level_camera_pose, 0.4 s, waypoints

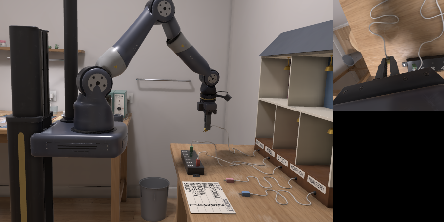R 189 255 1330, 4 98 17, 12 17 -98, 12. Base. Camera 1158, 0 14 99, 100 -3 0
R547564582504598517512517402012 B500500500

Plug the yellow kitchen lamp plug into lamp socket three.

R537559563541590518515512402000
